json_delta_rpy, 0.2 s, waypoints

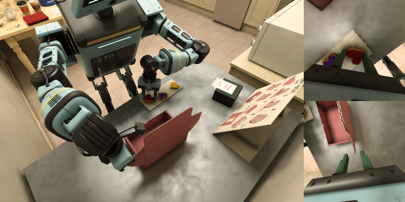R 683 -200 1029, -3 23 -97, 100 8 -2, 36. L 364 65 832, 10 -10 -99, -71 -70 0, 51. Base. Camera 913 -232 1555, -55 31 -77, 52 85 -3

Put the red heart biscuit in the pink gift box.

{"right": {"position": {"x": -0.1, "y": -0.1, "z": 0.1}}, "left": {"position": {"x": 0.0, "y": 0.0, "z": 28.0}, "grip": 0.44}, "base": {"forward": 0.0, "left": -0.1, "turn_left": 0.0}}
